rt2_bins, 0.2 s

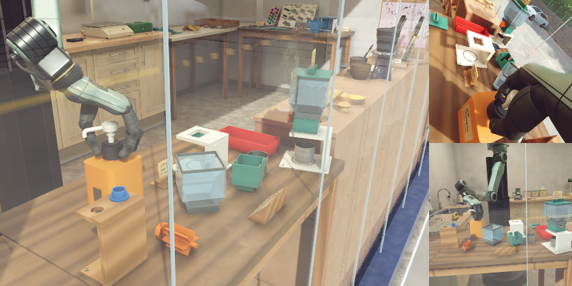R 483 -298 147, 1 0 -100, 79 61 1, 38, tips 18 28 148, 29 85 150, 5 85 150, -16 78 146. Camera 1003 -984 490, -35 86 -37, 92 38 1

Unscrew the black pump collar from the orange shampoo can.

0 128 128 128 128 128 128 171 128 127 128 128 129 127 128 129 127 128 129 128
